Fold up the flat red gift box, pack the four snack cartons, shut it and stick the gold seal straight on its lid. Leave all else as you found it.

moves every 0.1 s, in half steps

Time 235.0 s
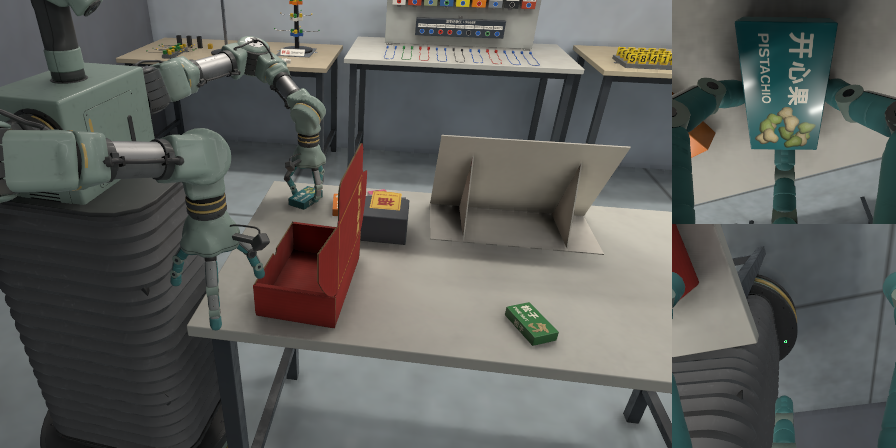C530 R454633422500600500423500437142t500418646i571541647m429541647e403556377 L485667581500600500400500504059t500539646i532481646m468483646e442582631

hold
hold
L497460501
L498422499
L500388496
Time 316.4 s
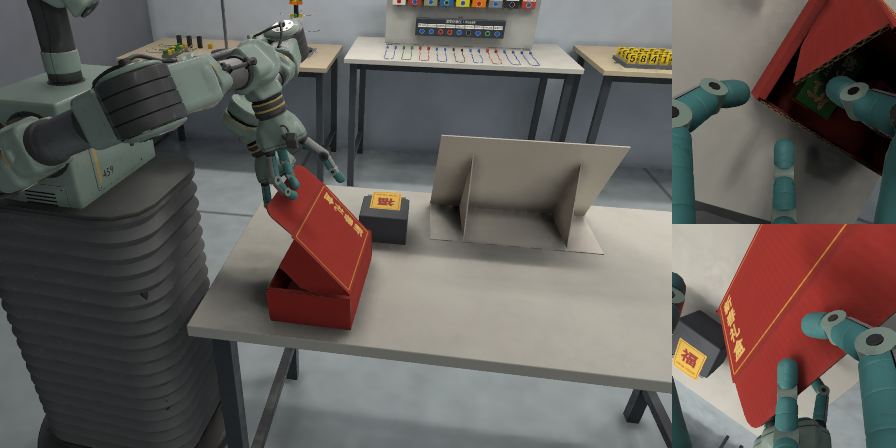C530 R486610475532595495406532514074t500419646i520512648m476518646e439550414 L483639507548587491569456443061t500543646i532482647m469482647e472562575

Rm497496503 L483486556502500522500t500494500
Rm497494501 L496484572505504519500
Rm498494499 L513486568511528511500e464490582
Rm500497497 L527486555518554503500
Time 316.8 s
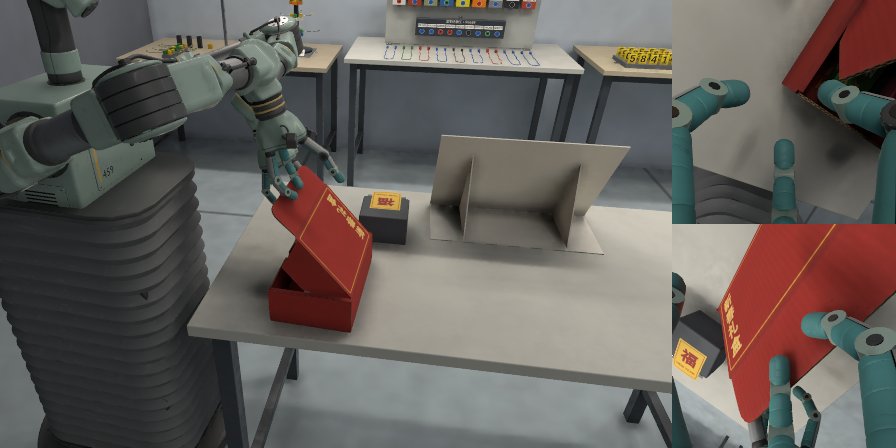C530 R486610475532595495406532514073t500419646i520512648m474510648e439550414 L481637518536593492572467439057t500536647i532482647m469482647e468561589

Rm500504497 L538488540524574495500
Rm501510497 L541488532527580492500
Rm502514497 L542488528528582490500
Rm502516499 L540488528528582490500
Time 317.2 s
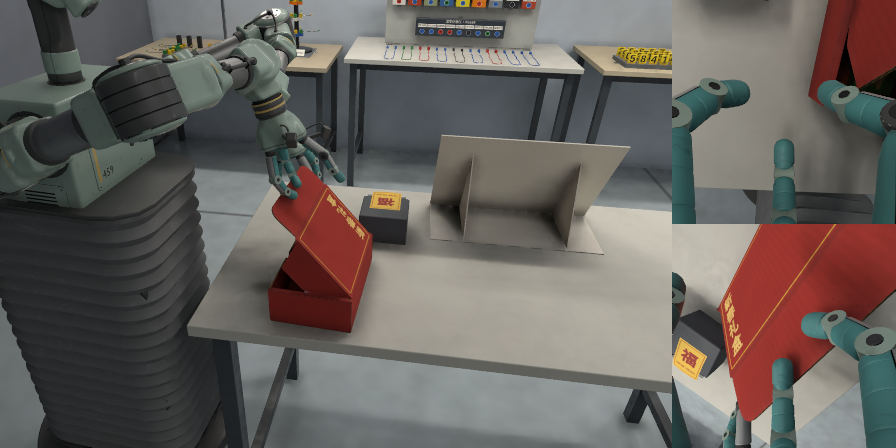C530 R486610475532595495406532514073t500419646i520512648m475513645e439550414 L487636524535593490543475413057t500536647i532482647m469482647e463558596

Rm502512501 L539486527526584489500
Rm503504503 L537486526526584489500
Rm504492503 L535486525526584489500e481482514
Rm501483503 L534488523527582487500e485490515
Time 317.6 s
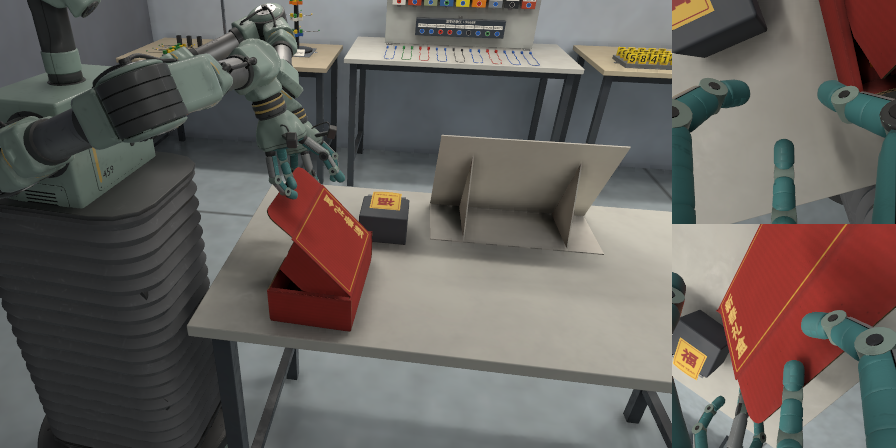C530 R486610475532595495406532514074t500419646i520512648m478521646e439550414 L495634529535593487490490401057t500536647i532482647m469482647e459556601

Rm501481502 L537488520527582487500e492504514
Rm498483500 L544490510526580489500
Rm496490498 L564496486519566497500
Ri498499500m497504498 L585502457511546505500
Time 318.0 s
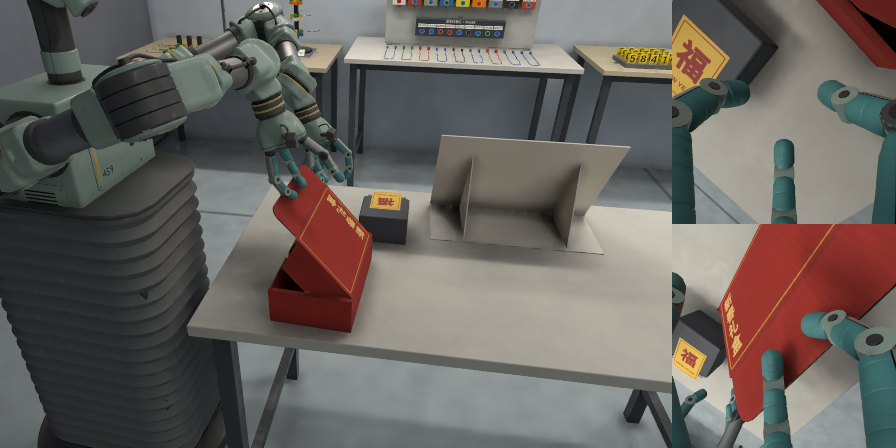C530 R486610475532595495406532514069t500419646i520512648m477502648e439550414 L501633531535593485451504413057t500536647i532482647m469482647e458556602

Ri495498500m499512499 L601506434504526512500
R494500498501500498500i493497500m500513500 L604506422498512514500
R478516500500500494500i493497499 L602508417496506516500
R457534504498500488500m500511500 L594508415496502516500
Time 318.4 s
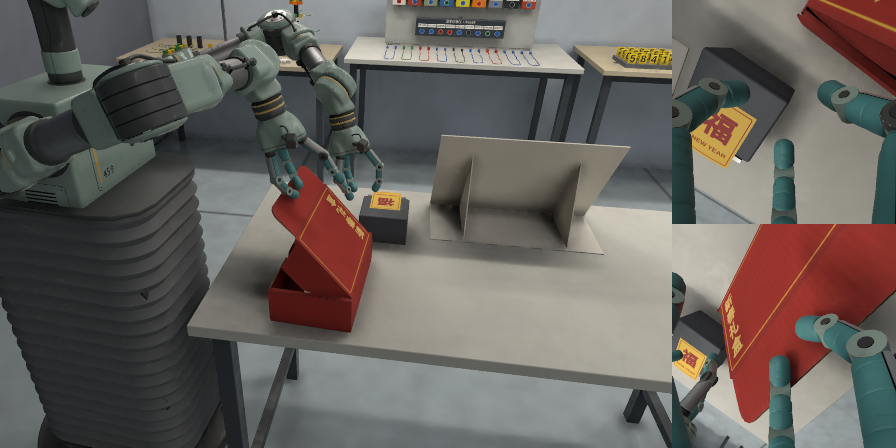C530 R486611475533594495407533514068t500419646i514509648m475511646e439550414 L520634519524595482438501422057t500536647i532482647m469482647e468559586

R443552507498500484500m500512500 L577514409498502514500
R440560508498500484500m500513500 L556520402502500512500
R443564507499500487500m500510501 L532528396505500509500
R446566506499500487500m500503501 L518534395507500505500
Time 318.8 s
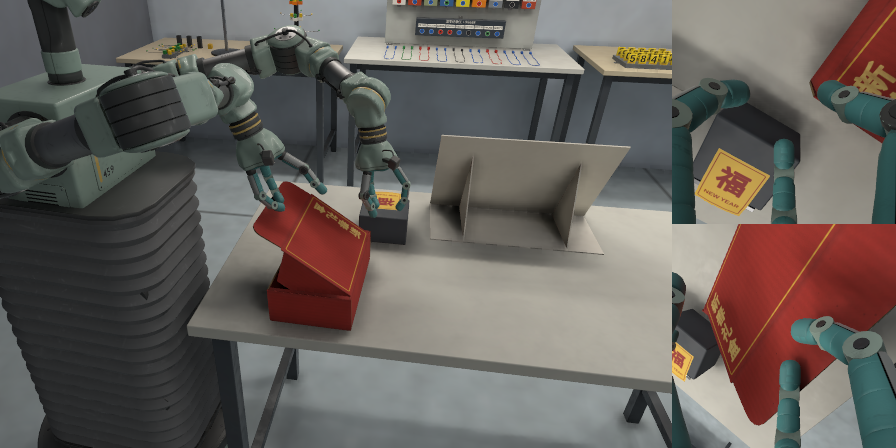C530 R477621476541591493410542514069t500419646i512508647m476521646e440554413 L531638503516597482437496422057t500536647i532482647m469482647e475565565

R452570506499500487500m500495502e518530514 L507536395508500506500
R458574506497500486500m499487501 L503536399509500504500
R464574504497498486500m499483500 L497534408507500503500
R468574504496498488500m499484498 L494532422
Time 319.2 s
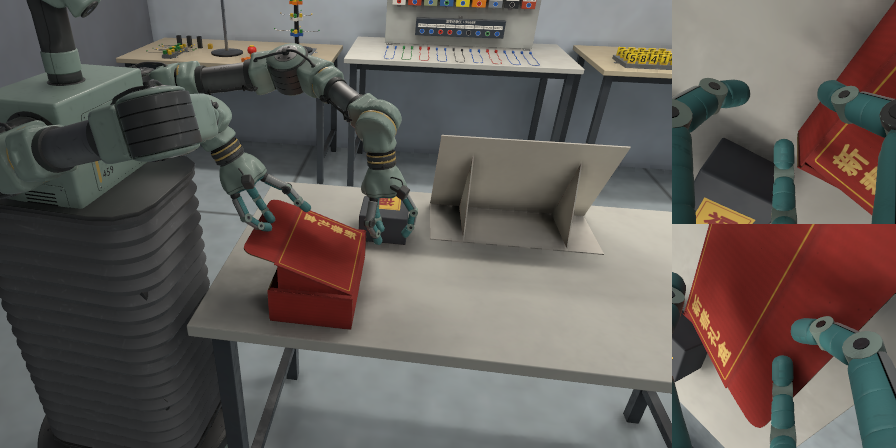C530 R471631477547588493413548514066t500419646i512508647m476513647e443559416 L532644488513598486437497422057t500536647i532482647m469482647e477572544

R475570503498500488500m499492498 L487530436
R481564505498500488500m501504499 L486528446500500500500
R486560503498500488500m501510501 L483526452
R488560502497500486500m501511501 L482526454
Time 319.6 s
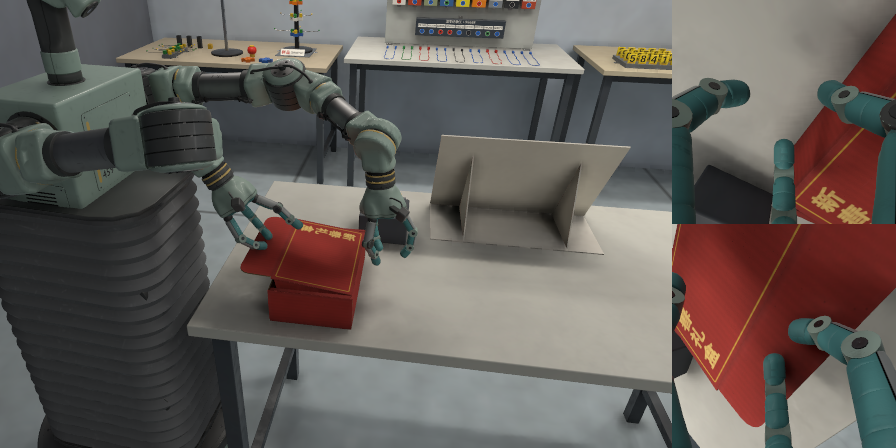C530 R467644478554584492417555513064t500419646i511506646m476507646e447566421 L530650476512599488437498422057t500536647i532482647m469482647e475577533

R495558502497500481500i500501501m500509501e519524553 L481526457
R498558506497500477500m499513501e515464610 L481522462
R505552504497498475500i499499500m498516501e498404677 L478516476
R512548503497500477500m496520502e474386740 L476510490
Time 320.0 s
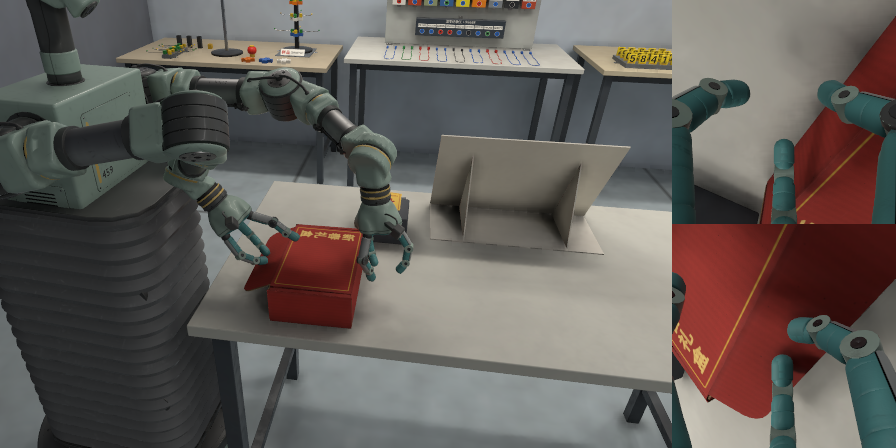C530 R466654478564576491425565512063t500419646i511505646m478514645e450562437 L527654469512599488437498422057t500536647i532482647m469482647e474580528

R519536497494502482500m492519503e459412730 L480504502
R518518494m490511503e464452654 L487500505
Ri500503501m489498503
Rm492486503
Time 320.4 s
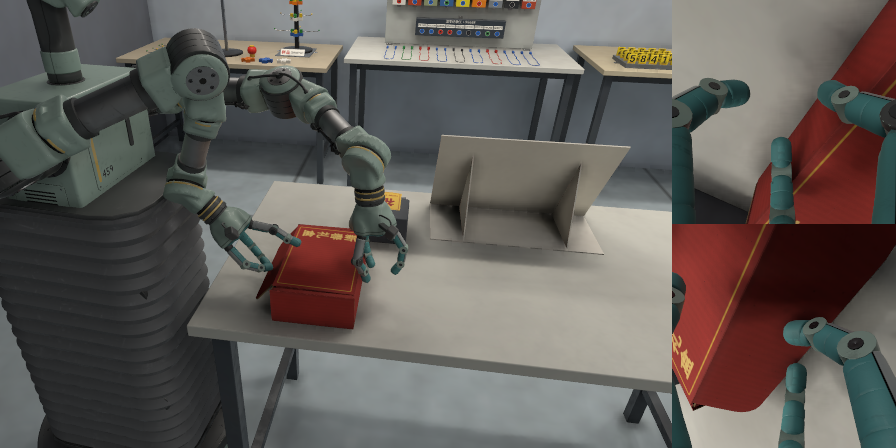C530 R468658478570571489430571510070t500419646i509504645m474528647e444550467 L525655469512598487437498422055t500536647i532482647m473481647e475579529

R506502496m497483502 Lm495501500
Ri500501501 Lm494502500
Ri499499500 Lm493502500
Lm493503500
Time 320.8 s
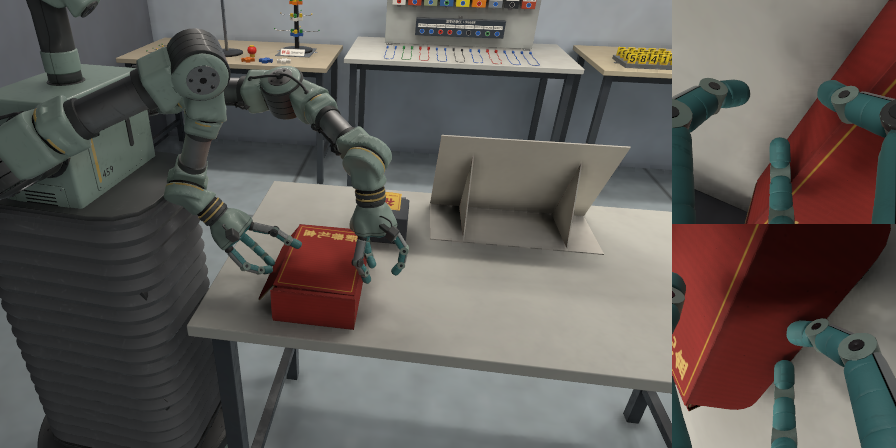C530 R468658478569571489429570510069t500419646i509506646m470518649e444550467 L526655469512598488437498423055t500536647i532482647m473480646e475579529

R510494498 L494498500m492503501
R514492497500504496500i499500500 L496498498m491503501
R519490495 Lm490503501
R521490496 L498500499m490504500
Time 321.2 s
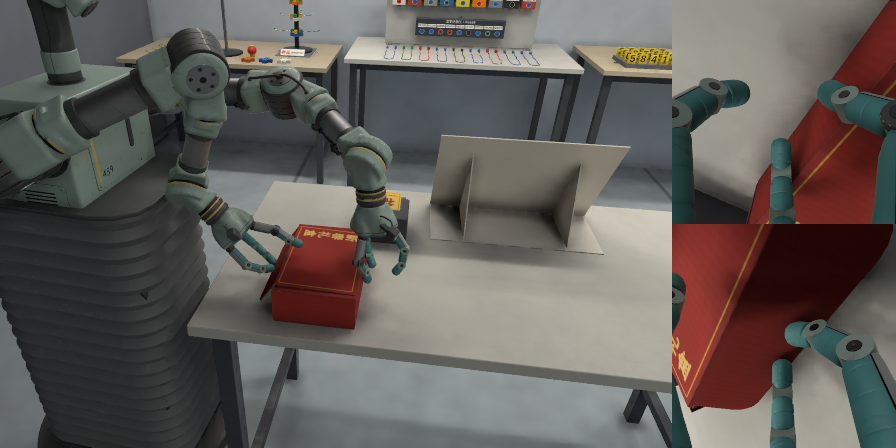C530 R469658478570571489430570510067t500419646i508505646m470515649e444550467 L526655469512598487436498423056t500536647i532482647m471480647e475580529

R524490495500502496500
R522490494 L496500498m490505500
R522492494
R523490492e504502474
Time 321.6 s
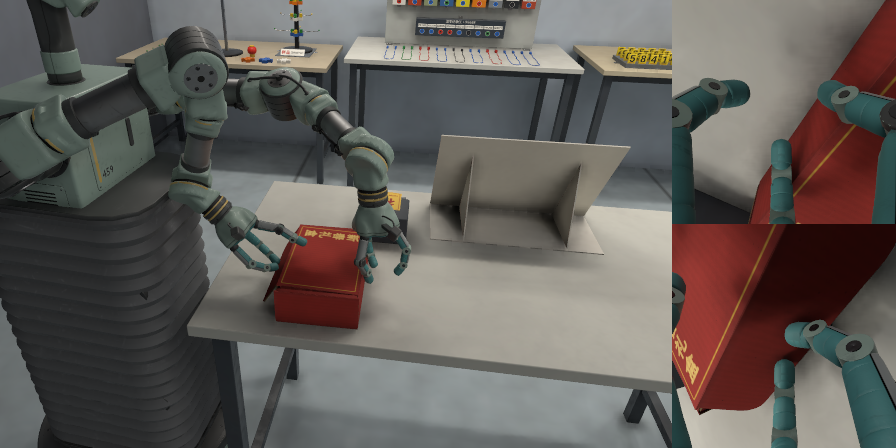C530 R472657478570571490430571510067t500419646i507506646m471518649e444549465 L527655469512598487436498423057t500536647i532482647m471480646e474580528

R520492493i499499500 Lm490506500
Lm489506500
Rm500490500 Lm489507500
Lm488508500
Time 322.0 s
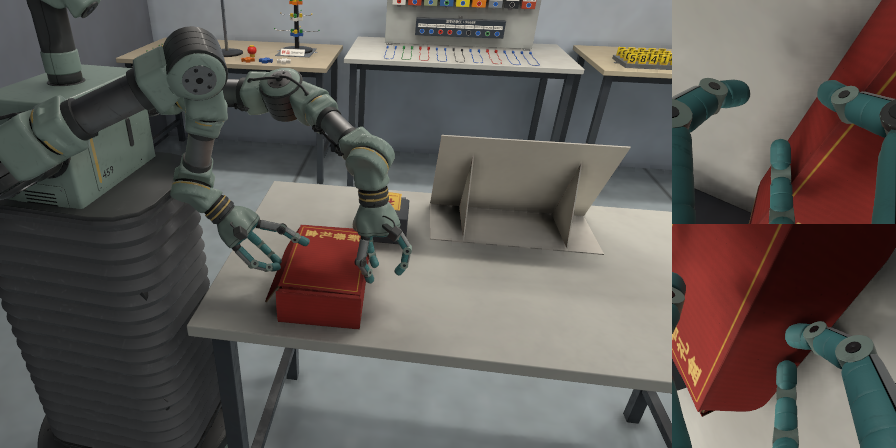C530 R473656477570571490430571510068t500419646i506506646m471520650e444549462 L527655469513598487436498423056t500536647i532482647m471480646e474580528

Rm500489499
hold
Lm487509500
hold
R512498496499504497500 Lm486510500
R510502496501502503500e507506473
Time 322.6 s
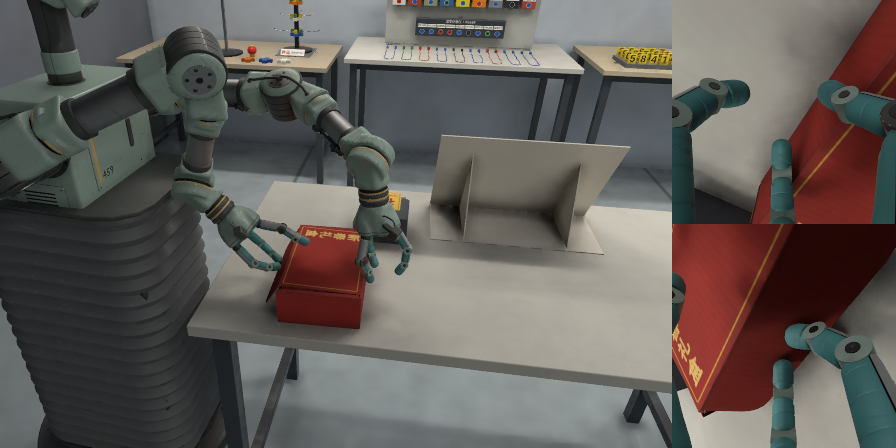C530 R473656477570571490430571510066t500419646i506506646m471516649e444549462 L527655469513598487436498424056t500536647i532482647m470481646e474580528

R506506496501500509500e510508454
R504510495503498514500
R504508495502498516500m501496500e510510439 Lm486509500
R509500495501498513500i502503502m501499501e505502441 Lm486510500
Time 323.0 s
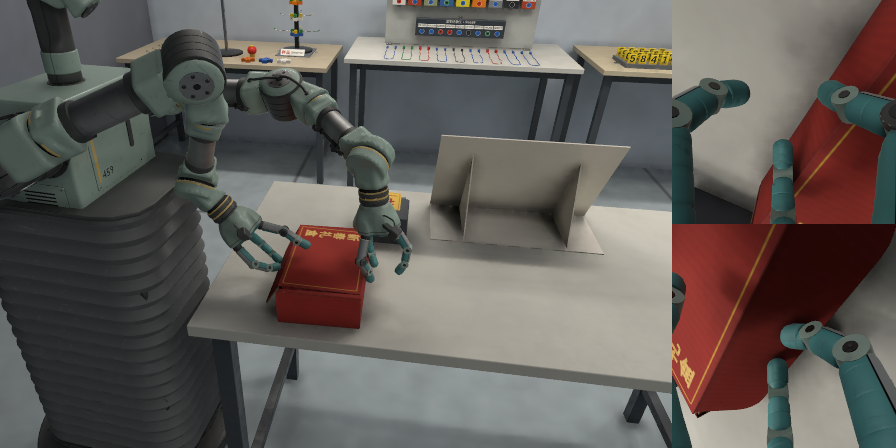C530 R472658477565576492425565509063t500419646i505503645m470510648e445549455 L527655469513598488435499424057t500536647i532482647m469481647e474580528

R513488495500500511500m501502501e501496444
R518480494500502511500e496490448
R519474495501502509500i503500502e493486449
R523470497501502509500i503495500m500497500e491486453
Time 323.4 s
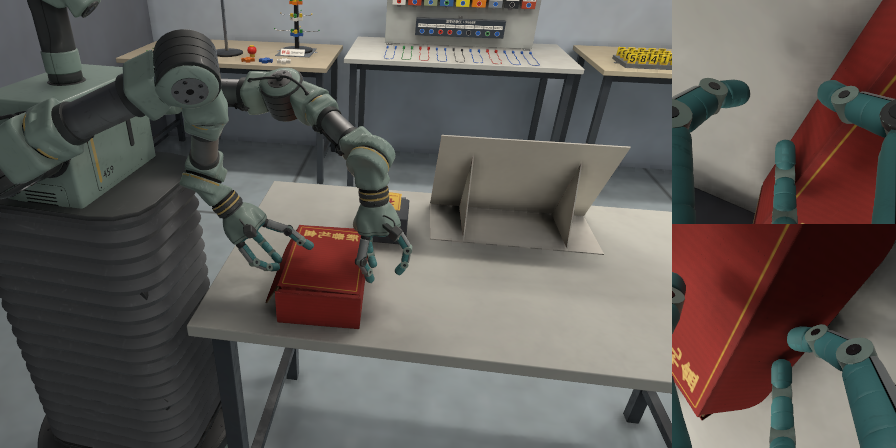C530 R473656476559580493420560509067t500419646i505509646m470515649e445547446 L527655469512598488436499424058t500536647i532482647m467483647e474580528

R523466497501502507500e489484454 Lm489508499
R525462497501502507500e488484456 Lm490508499
R525462497501502507500e487486458
R525462497501502509500e488486460 Lm491508499
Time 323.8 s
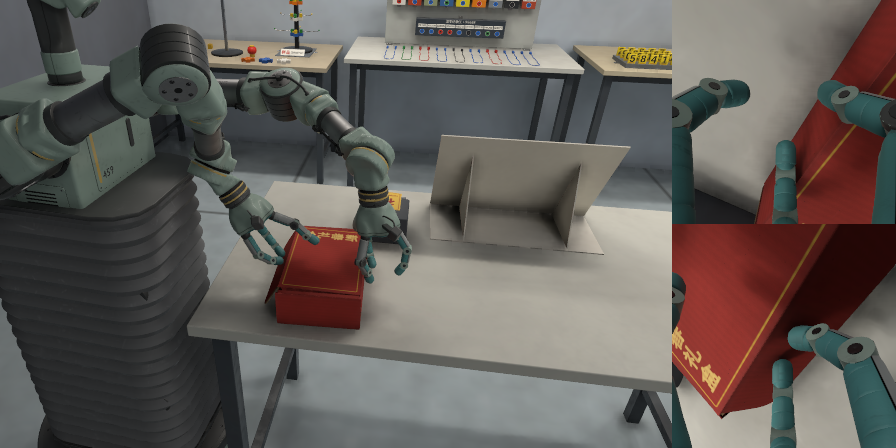C530 R476651476554584493417554510068t500419646i506509646m470516649e442544439 L527655469512598487436498423058t500536647i532482647m467483647e474580528

R525462497502502512500e488488460
R525464497503502514500e489490463 Lm492507499
R525468497502502516500e492496462
R522474498504502521500m499494500e495508459 Lm494506499
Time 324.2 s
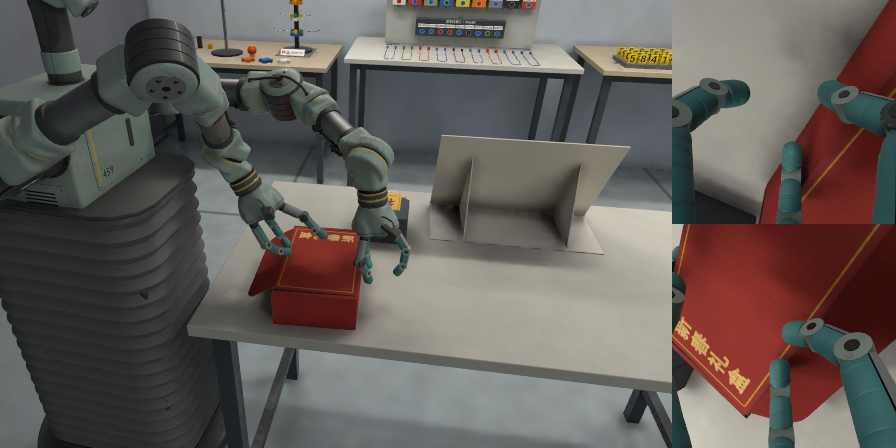C530 R479646475547588494413547511065t500419646i508503646m470512649e440542433 L526655468512599487436498423060t500536647i532482647m461488646e474580528

R514480502502500520500e499512465
R508488501503500514500 Lm500502500
Lm502500500
R497496501 L495496502m503499500
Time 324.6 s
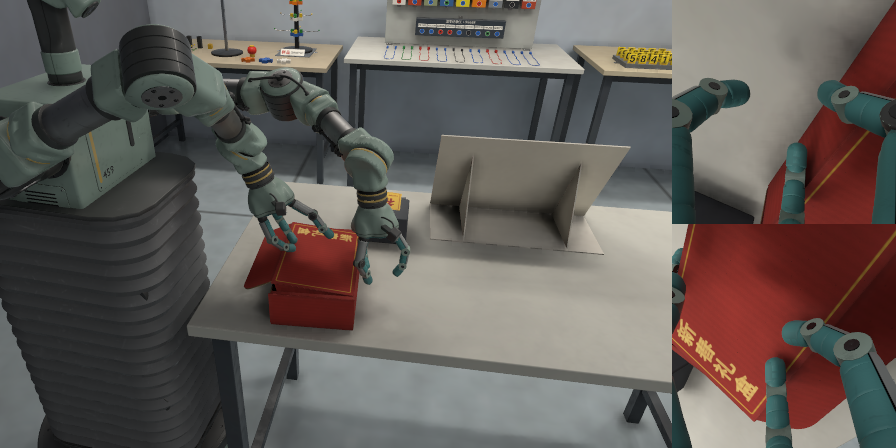C530 R481644475538592495409539511065t500419646i508503646m469509649e440543429 L526655468512599488437498422060t500536647i532482647m460490646e474580528

Lm504498500
Lm506494501
Lm506493501
R496500500500500496500 Lm505494500
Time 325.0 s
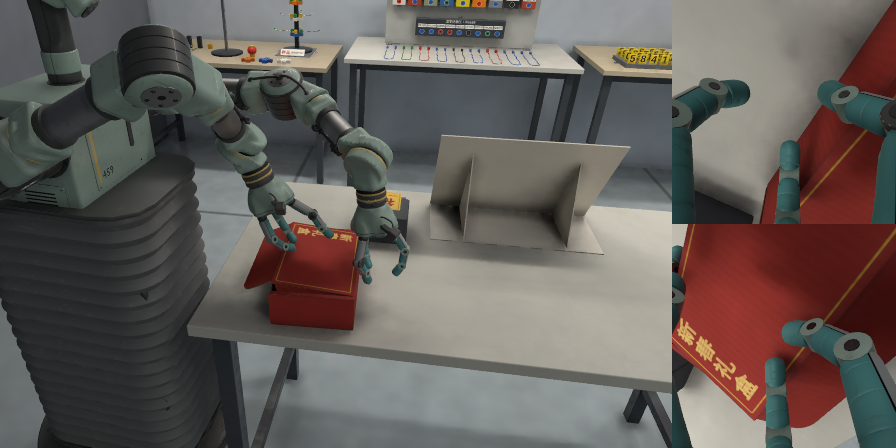C530 R481644475538592495408539511065t500419646i508503646m469509649e440543429 L526655468512599488437498422058t500536647i532482647m466485647e475580529

R492502499499500487500
hold
R498496499499500502500m499497500
R507490499500500520500m499494500
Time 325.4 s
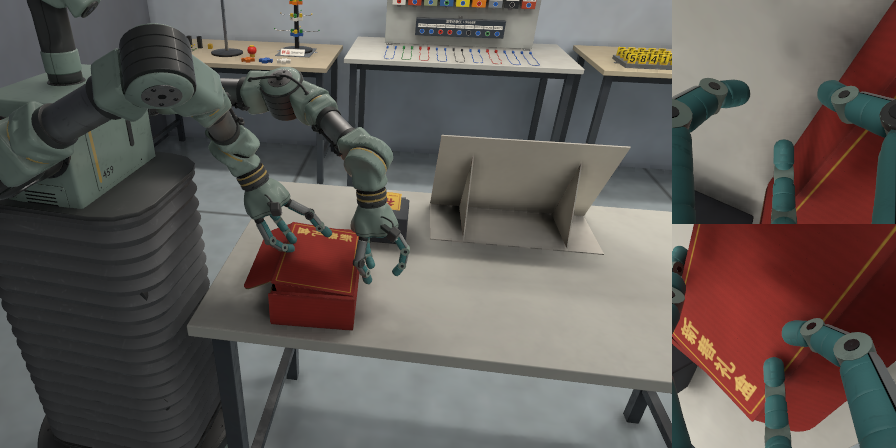C530 R481644475543590495410543511065t500419646i508503646m469507649e440543429 L526655468512598488437498422057t500536647i532482647m469482646e475580529

R516486498503500529500m498492499
R518484499505500535500
R516484498505500535500 L496498500
R513486501505500530500
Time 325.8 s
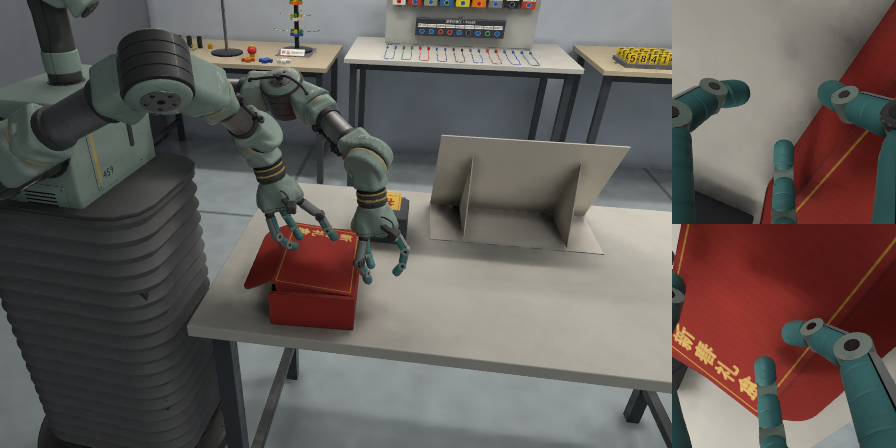C530 R483642475525597496404526512066t500419646i508503646m466500648e440544427 L526655468512599488437498422057t500536647i532482647m469482646e474580529

hold
hold
R497496501
hold
hold
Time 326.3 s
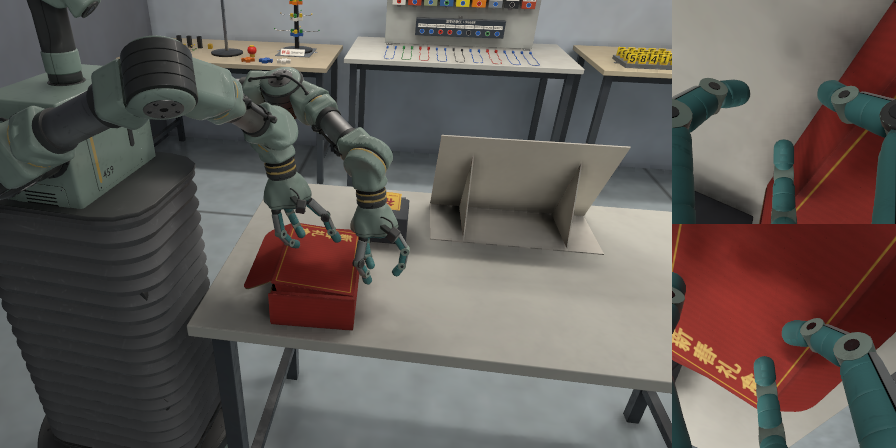C530 R484641475517598498402518512066t500419646i508503646m466500648e441546426 L526655468512599488437498422057t500536647i532482647m469482646e475580529

hold
Ri495498497m506509500
Rm509514499
hold
hold
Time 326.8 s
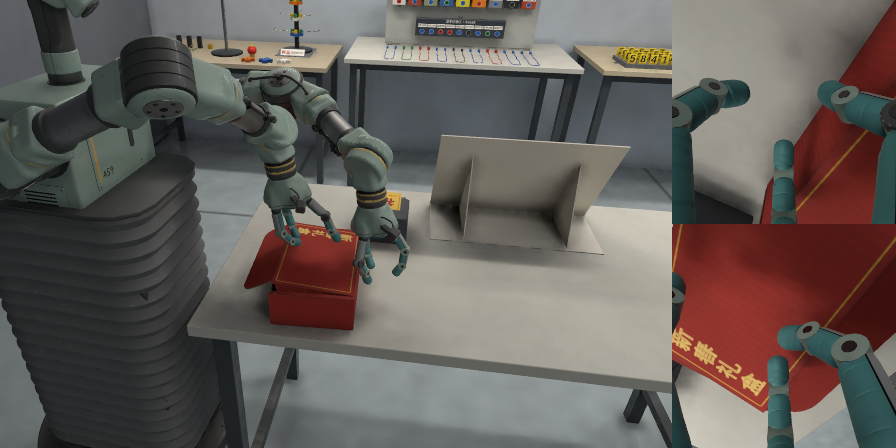C530 R484641475518598498402518512059t500419646i503501643m474511647e441546426 L526655468512599488437498422057t500536647i532482647m469482646e475580529

Rm501503499
hold
hold
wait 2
R459500500499498491500 L492496503500498500500
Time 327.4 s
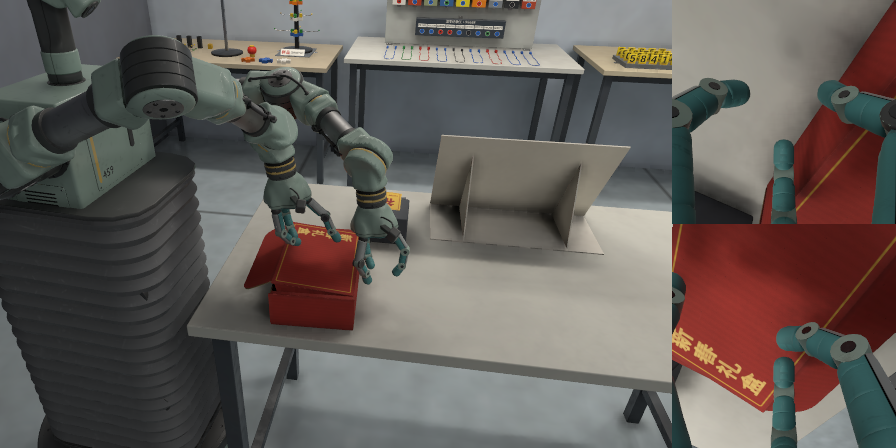C530 R484641475518598498402518512059t500419646i503501643m476514647e441546426 L526655468512599488437498422057t500536647i532482647m469482646e475580529

R419502501498498480500 L488496504500494500500
R387504501497496471500 L485494505500492500500
R380506502496498468500 L483494504500492500500
R386518503496498468500
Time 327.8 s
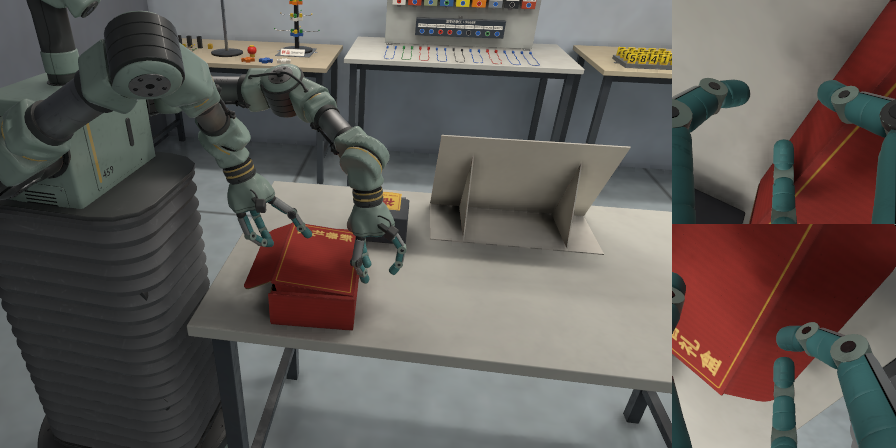C530 R467642475533594496406534510059t500419646i503501643m476514647e437538427 L524655469512599488440498420057t500536647i532482647m469481646e475578530

R402532502496500468500e517508557 L493498501500496500500
R424550505499498467500e537538572 L497498501
R446560506499500467500
R472562506499500471500
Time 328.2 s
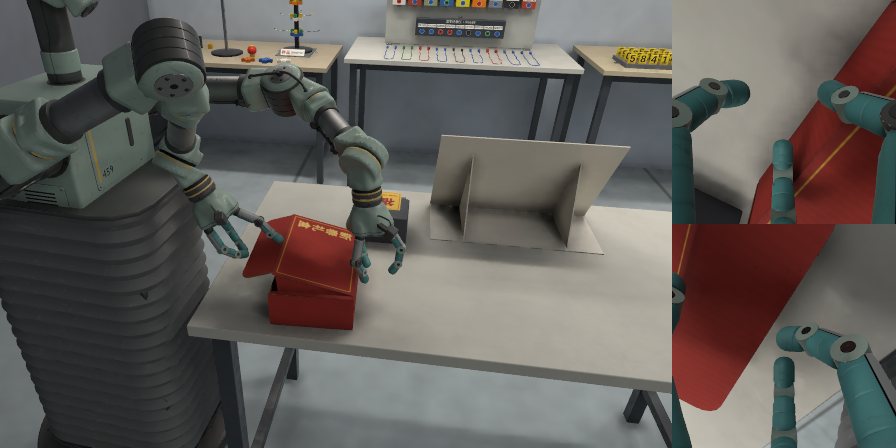C530 R456649475549587494413549508059t500419646i503501643m476514646e441542438 L524655469512599488441498419057t500536647i532482647m470481646e475578530

R493556506499500476500 Lm499501501
R510542502500500480500
R519532506499498487500t500496499e503514575
R527520503499500491500t500492497e473466621 Lm499502500
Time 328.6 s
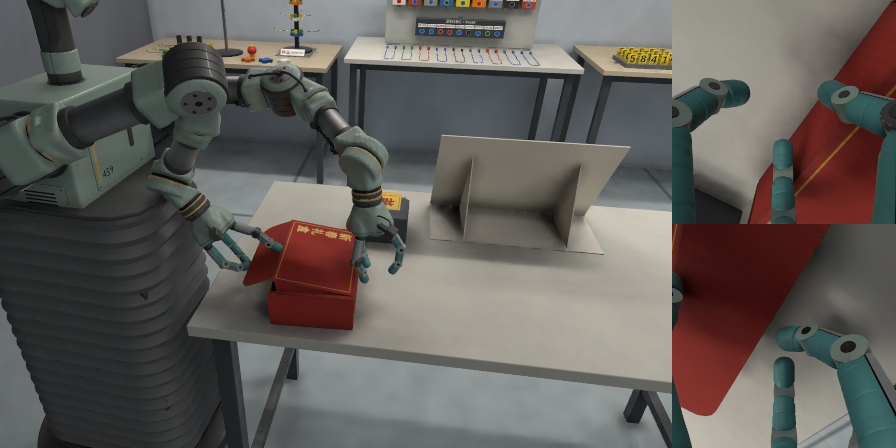C530 R457658476560580494421560508061t500415645i503501643m476514646e447552449 L524655469512599489441498419057t500536647i532482647m469481647e475578530

R531506498t500492497e473458586
R531492493499500497500t500493497e493486491
R530482491t500502501e510504418
R527472492t500507503e509504406 Lm498501500
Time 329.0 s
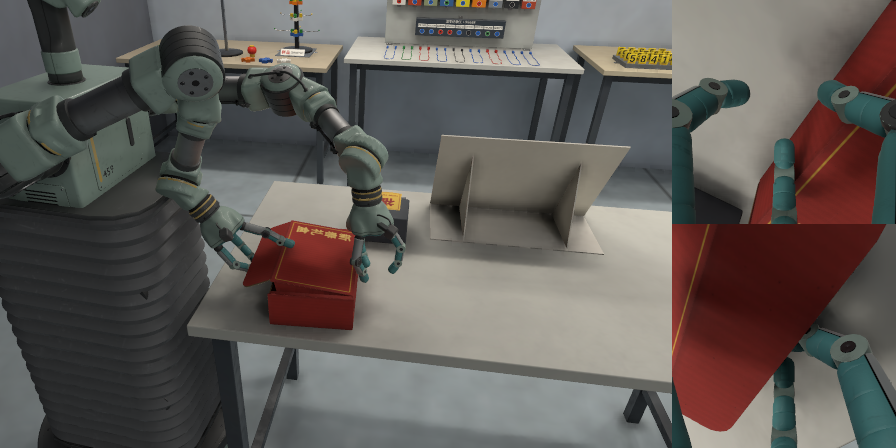C530 R463657475561579494422562508065t500410643i503501643m476514646e445548456 L524655469512599488441498419056t500536647i532482647m469483647e475578530

R518458492t500509503e496488420
R507446499t500507502e486472436 Lm498500500
R502438501
R502434501 Lm499500499
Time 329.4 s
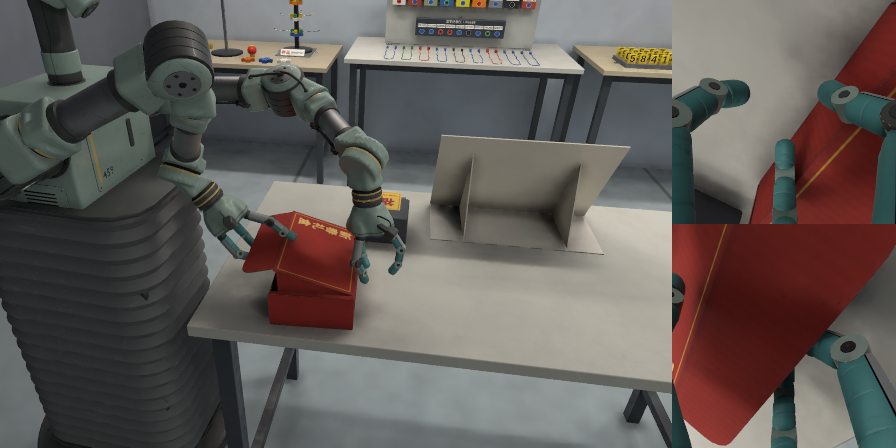C530 R465649475561579494422562508059t500419646i503501643m476514646e443544445 L524655469512599488441498419057t500536647i532482647m468483647e475578530

R506434500
R509436499
R513438499e463450474 Lm499499500
R515438500e462450476
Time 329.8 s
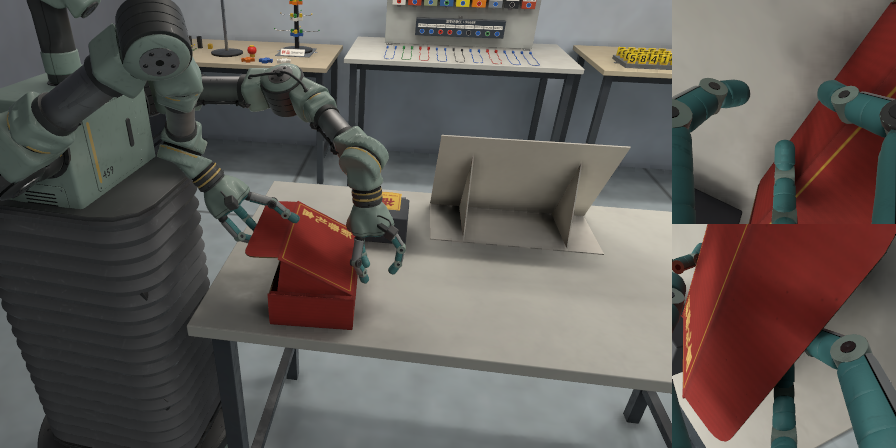C530 R467640474561579494422562508059t500419646i503501643m476514646e437535440 L524655469512599488441498419057t500536647i532482647m469483646e475578530

R518438499e462452478
R520438498e461458473 Lm499499501
R525440497e463464474
R520446498i499501500e466468477
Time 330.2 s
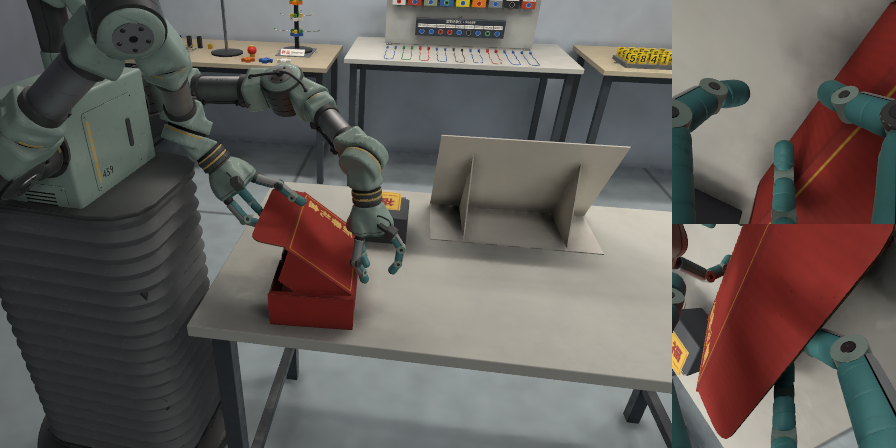C530 R471628474561579494422562508059t500419646i503501643m476514646e430527436 L524655469512599488441498419057t500536647i532482647m468481647e475578530

R500458500
R477470503i499501500
R457478504501500503500i499500500 Lm501500500
R455476505501500507500i499498500 Lm501501500
